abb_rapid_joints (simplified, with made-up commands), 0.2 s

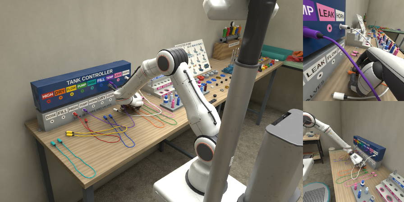R joints -3 37 100 -97 50 149, 779 -113 8, 52 -7 -85, 11 -98 15, 0, tips 25 52 155, 26 80 157, 9 63 92, -14 59 83, -31 58 75. Torso joints 473. Base. Camera -294 652 746, 66 -60 -46, -65 -76 6
MoveAbsJ [-3.3,36.8,100.3,-97.3,49.9,149.0], v10, fine, tool0;
g_MoveTo 0.0;
Set_thumb [24.8,52.3,154.5];
Set_index [26.0,80.5,156.7];
Set_middle [9.2,63.4,92.4];
Set_ring [-14.5,58.9,82.7];
Set_little [-30.9,57.8,75.1];
Set_torso [473.5];
Set_base [0.0,0.0,0.0];

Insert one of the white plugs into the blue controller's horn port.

MoveAbsJ [-2.9,34.2,104.0,-98.5,49.3,150.8], v100, fine, tool0;
Set_thumb [24.8,56.6,152.4];
Set_index [26.2,75.9,154.5];
Set_middle [9.1,63.7,91.3];
Set_ring [-14.3,59.7,80.5];
Set_little [-30.5,58.1,74.0];
Set_base [0.1,0.0,0.0];
